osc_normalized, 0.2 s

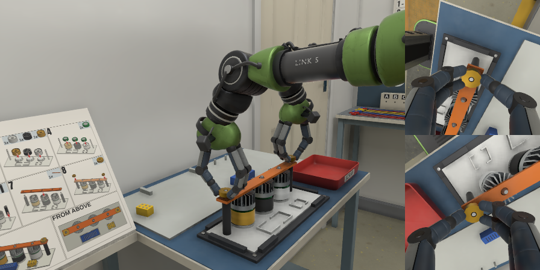R 383 -74 105, 5 9 -99, 42 90 11, 18, tips 0 -18 143, 12 17 145, -12 16 145. L 388 204 105, -11 -2 -99, 97 21 -12, 19, tips 0 19 144, 12 -17 146, -12 -17 146. Base. Camera 2 701 375, 64 -73 -24, -75 -66 -4

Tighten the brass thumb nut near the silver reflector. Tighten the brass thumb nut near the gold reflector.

[-0.001, -0.002, 0.000, -0.001, 0.003, -0.020, 0.96, 0.000, 0.000, 0.000, 0.000, 0.000, 0.000, 0.000, 0.000, 0.000, 0.003, -0.001, 0.000, 0.000, -0.007, -0.033, 0.95, 0.000, 0.000, 0.000, 0.000, 0.000, 0.000, 0.000, 0.000, 0.000, 0.000, 0.000, 0.000]
